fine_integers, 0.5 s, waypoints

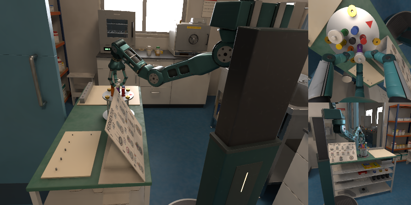R 534 390 245, 0 0 -100, -99 -12 0, 30, tips 0 -24 151, 20 12 151, -20 11 151. Base. Camera -589 508 655, 86 -27 -43, -28 -96 5
53367,39044,24495,23523,-20822,-8,3024,0,-2402,15107,2028,1171,15071,-1977,1141,15100,0,0,0

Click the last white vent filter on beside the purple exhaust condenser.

53367,39044,25495,23526,-20823,-6,4515,0,-3083,15169,2691,1596,15256,-2690,1491,15164,-1,0,1
